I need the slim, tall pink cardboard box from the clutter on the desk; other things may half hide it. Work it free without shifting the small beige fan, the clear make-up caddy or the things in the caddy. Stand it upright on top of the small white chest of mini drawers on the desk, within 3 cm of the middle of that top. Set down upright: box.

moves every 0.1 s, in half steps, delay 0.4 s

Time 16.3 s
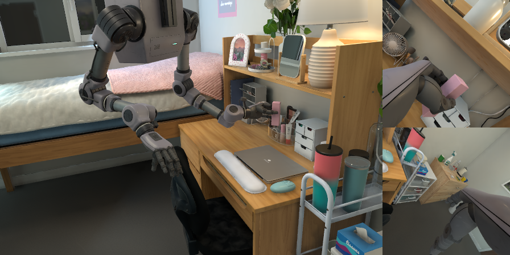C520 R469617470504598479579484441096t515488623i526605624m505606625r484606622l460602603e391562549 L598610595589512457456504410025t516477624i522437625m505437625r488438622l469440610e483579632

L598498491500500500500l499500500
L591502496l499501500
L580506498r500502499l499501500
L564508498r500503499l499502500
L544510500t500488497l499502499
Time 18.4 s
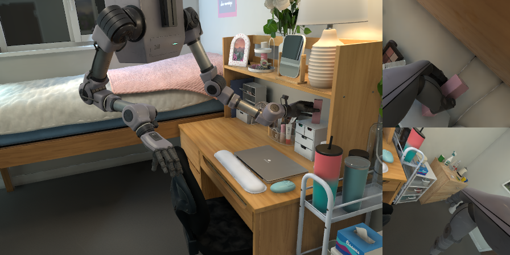C520 R469617470504598479579484441096t515488623i526605624m505606625r484606622l460602603e390562549 L645608586590512459458505409025t516477625i522437626m505437625r488438621l469438609e525577613

hold
Lt499490498i500505499r500501500
L498500499t500496500i500502500m500501500
Lt500501500i500499500m500499500r500499500
Ll500499500
L500500500m500499500r500499500l500498500
Lt500501500i500499500m500499500r500499500
Lt500503500i500497500m500497500r500497500l499497500
L499500502t500506500i501492500m500492500r499492500l498493500
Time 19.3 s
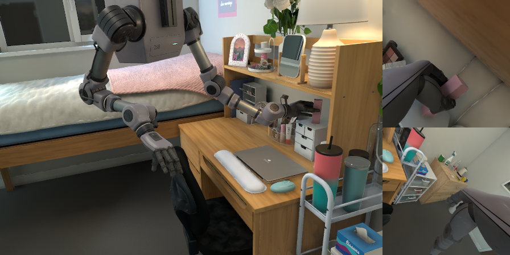C520 R469617470504598479579484441096t515488623i526605624m505606625r484606622l460602603e390562549 L645607586590512459458505409027t516478625i522436626m505436625r488437622l469438609e524577613

L491498505t500507499i501489499m500489500r499489500l498489500
L481498509t499508499i501488499m500488500r499489500l497488500
L462498516t499509500i501489500m500488500r499488500l497487500
L449496521t500510500i501489500m500489500r499488500l497487500
L430494520t500511500i501489500m500489500r499487500
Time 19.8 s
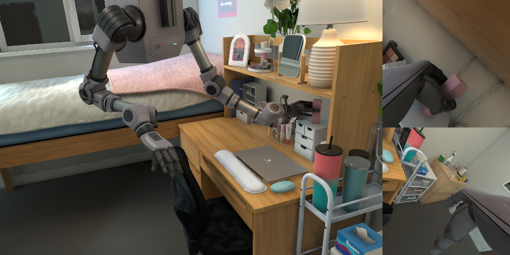C520 R469617470504598479579484441096t515488623i526605624m505606625r484606622l460602603e390562549 L644607586590512459458505409035t516482625i522432626m505432625r487433622l468434609e524577613

L417494509t500510500i501490500m500490500r499489500l499494499
L409496493t500505500l499495498
L411498478t500501500l499495498
L420496473l499498499
L432496476t500499500l500499500
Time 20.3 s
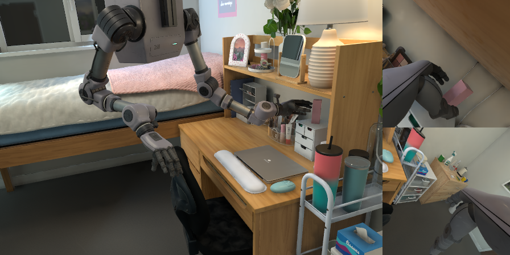C520 R469617470504598479579484441096t515488623i526605624m505606625r484606622l460602603e390562549 L634606590590513459458505409068t515496624i524413625m505413625r486413622l464413610e513580620

L448498484
L464500488
L483500495
L495500498
hold
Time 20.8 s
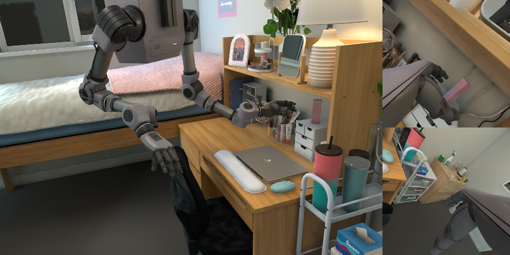C520 R469617470504598479579484441096t515488623i526605624m505606625r484606622l460602603e391562549 L612605586590513459458505409078t515500624i525407626m505407625r485407622l462408608e494582621

hold
hold
hold
hold
hold
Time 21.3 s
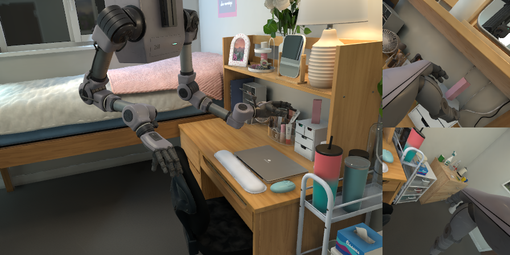C520 R469617470504598479579484441096t515488623i526605624m505606625r484606622l460602603e391562549 L607605584590512459458505409078t515500624i525407626m505407625r485407622l462408608e489583621

hold
hold
hold
hold
hold
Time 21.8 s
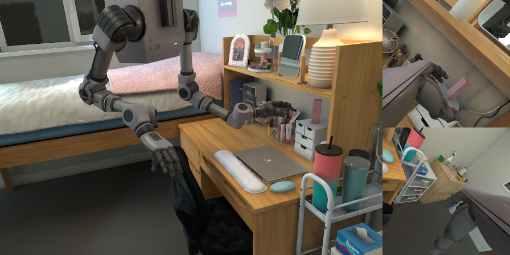C520 R469617470504598479579484441096t515488623i526605624m505606625r484606622l460602603e390562549 L607605584590512459458505409078t515500624i525407626m505407625r485407622l462408608e489583621

hold
hold
hold
hold
hold
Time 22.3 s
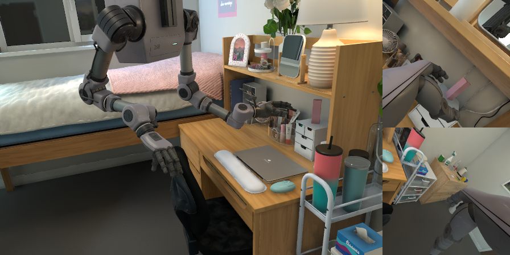C520 R469617470504598479579484441096t515488623i526605624m505606625r484606622l460602603e390562549 L607605584590512459458505409078t515500624i525407626m505407625r485407622l462408608e489583621

done
